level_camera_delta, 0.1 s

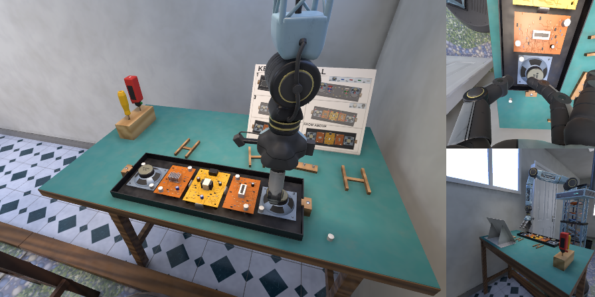R 113 412 379, 1 100 0, 27 0 96, 26, tips 0 -26 177, 30 125 157, 0 23 178, -30 124 157. Base. Camera 523, -2 60 80, 100 4 0

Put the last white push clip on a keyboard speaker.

R545501475500500500499t500501500i500500500m500500500r500500500
